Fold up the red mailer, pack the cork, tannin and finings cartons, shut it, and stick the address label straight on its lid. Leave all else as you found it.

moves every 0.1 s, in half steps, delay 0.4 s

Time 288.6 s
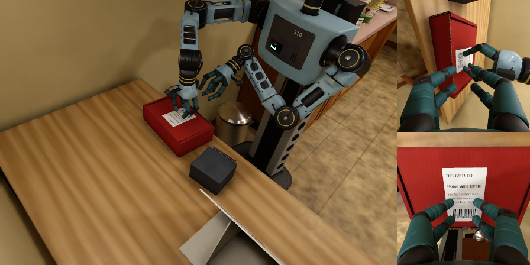C545 R503668447499600500438500578033t518476631i519524631m481524631r481476631e508604523 L523656464433553447459415467026t519521631i519479631m481479631r481521631e603657438

Rt500503500i500494499m500494499r500506499
Rt500505499i500490498m500490498r500510498
hold
Rm500495499
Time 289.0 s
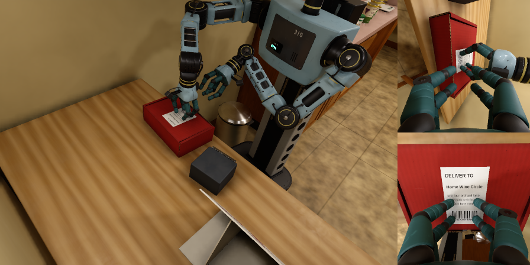C545 R503670447499600499438500578033t518476630i519525631m481524631r481476631e508605522 L524656464433553447459415467026t519521631i519479631m481479631r481521631e603657438

Rt500503500i500497500m500501500r500499500
Rt500501501i500501501m500504501r500497501
R499508504i500503501r500496501
R499488504t500500501r500497501
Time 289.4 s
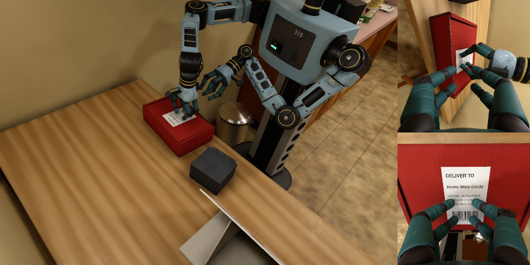C545 R503670446499600499437500578026t518478630i519520629m481517630r481483629e508605522 L524656464433553447459415467026t519521631i519479631m481479631r481521631e603657437

R498462506i500504502m500503501r500497501
R495428509t500498501i500506502m500506501r500494501e495460509
R494406518r500495501
R481412544
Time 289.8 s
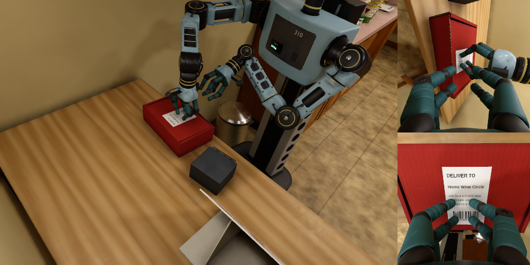C545 R503670446499600499437501578023t518478630i519517629m481517630r481482630e508605523 L524656464433553447459415467026t519521631i519479631m481479631r481521631e603657437

R465428567
R450442586
R447448593
R446450595
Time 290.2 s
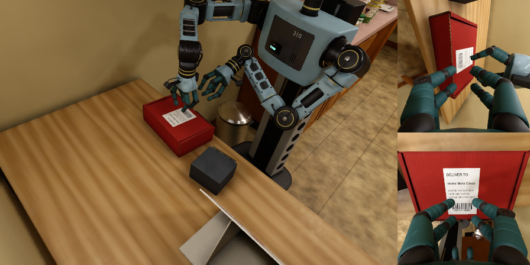C545 R502658449500600499438500578030t518477631i519523631m481523631r481477631e507600524 L523656464433553447459415467026t519521631i519479631m481479631r481521631e603658438

R452452590
R466466562
R485482532
hold
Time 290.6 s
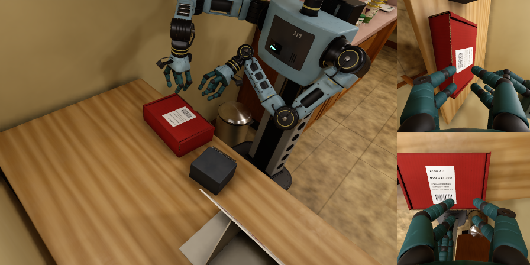C545 R493648463500600499438500578032t518476631i519524631m481524631r481476631e505595537 L523656464433553447459415467026t519521631i519479631m481479631r481521631e603658438

hold
hold
hold
hold
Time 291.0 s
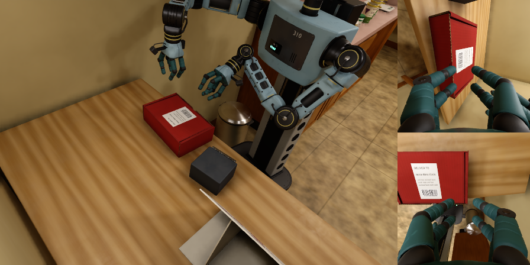C545 R488643473500600500438500578032t518476631i519524631m481524631r481476631e505593547 L523656464433553447459415467026t519521631i519479631m481479631r481521631e603658438

hold
hold
hold
hold
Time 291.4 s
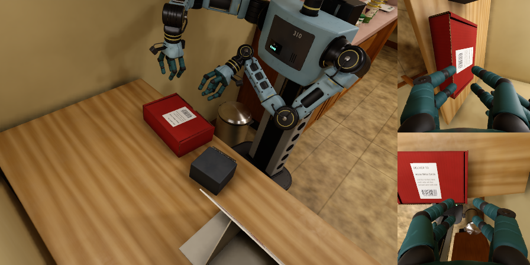C545 R488643473500600500438500578032t518476631i519524631m481524631r481476631e505593547 L523656464433553447459415467026t519521631i519479631m481479631r481521631e603658438

hold
hold
hold
hold
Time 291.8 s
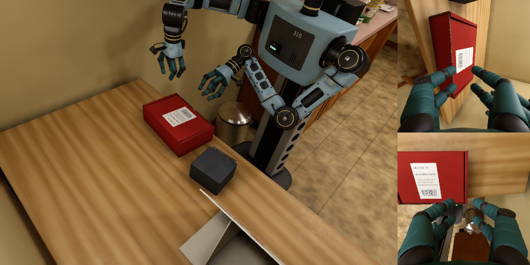C545 R488643473500600500438500578032t518476631i519524631m481524631r481476631e505593547 L523656464433553447459415467026t519521631i519479631m481479631r481521631e603658438

done
